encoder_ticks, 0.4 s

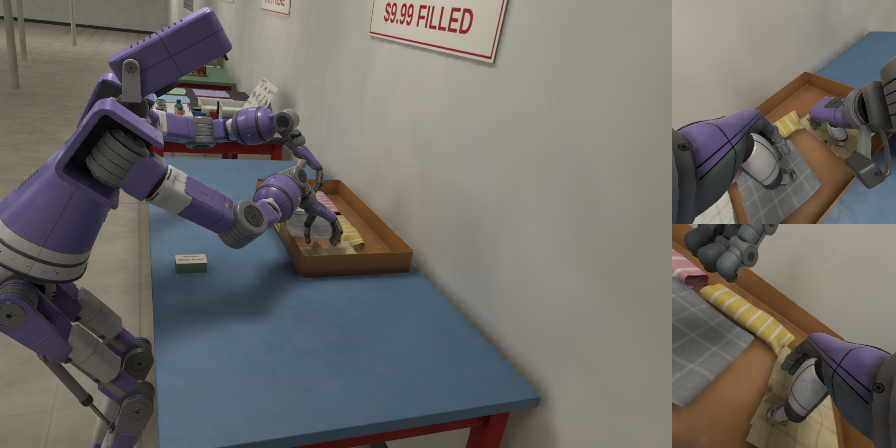R joints 84 -1 -59 69 13 -81 58, 625 74 42, 2 0 -100, 100 -5 2, 58, tips 15 10 124, 21 84 125, 4 84 125, -13 84 121. L joints 94 46 -51 87 73 -77 20, 596 197 158, -19 -16 -97, -94 30 14, 23, tips 15 -28 125, 21 -66 125, 4 -66 125, -13 -66 122. Torso joints 398. Base. Camera 115 -1318 694, 34 86 -37, 94 -32 12
3009,2032,1375,2833,2200,1125,2704,58,15,10,124,21,84,125,4,84,125,-13,84,121,3113,2568,1464,3042,2879,1168,2273,23,15,-28,125,21,-66,125,4,-66,125,-13,-66,122,398,0,0,2048

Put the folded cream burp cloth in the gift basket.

2999,2033,1372,2831,2195,1132,2707,58,15,10,124,21,84,125,4,84,125,-13,84,121,3113,2568,1464,3042,2879,1168,2273,23,15,-29,125,21,-65,125,4,-65,125,-13,-66,122,398,0,0,2048
